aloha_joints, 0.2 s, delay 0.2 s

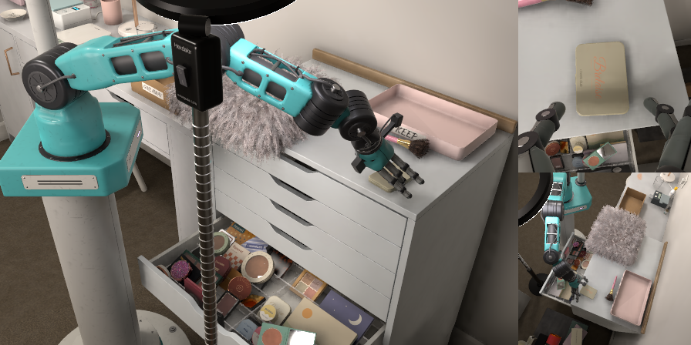R joints 22 66 54 -38 36 57, 723 -114 491, 43 36 -83, 64 -77 0, 81, tips 0 -49 122, 19 86 109, 0 47 123, -19 82 112. Camera 442 -1106 1193, 1 82 -58, 100 -1 0
[0.386, 1.154, 0.945, -0.656, 0.625, 0.993, 0.76, 0.000, -0.049, 0.122, 0.019, 0.086, 0.109, 0.000, 0.047, 0.123, -0.019, 0.082, 0.112]

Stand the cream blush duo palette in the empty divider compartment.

[0.375, 1.193, 0.948, -0.632, 0.587, 0.967, 0.75, 0.000, -0.048, 0.122, 0.019, 0.086, 0.109, 0.000, 0.046, 0.123, -0.019, 0.086, 0.108]
